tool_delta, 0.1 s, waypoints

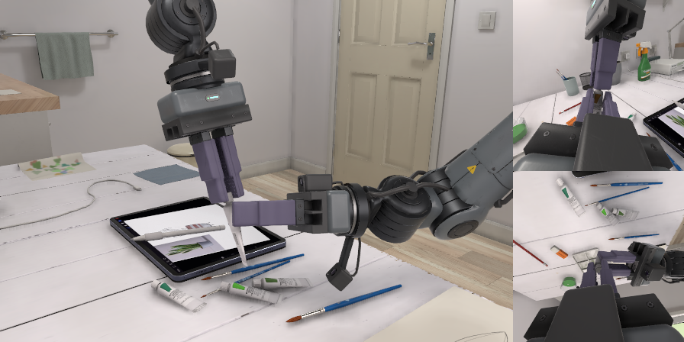R -37 189 546, 25 94 -23, 79 -6 61, 12. L -20 217 541, -97 -6 -23, -23 35 91, 20. Base. Camera 363, 0 29 96, 100 0 0

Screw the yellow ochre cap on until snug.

R500500500500500530498 L500500500500499500499 B500500500
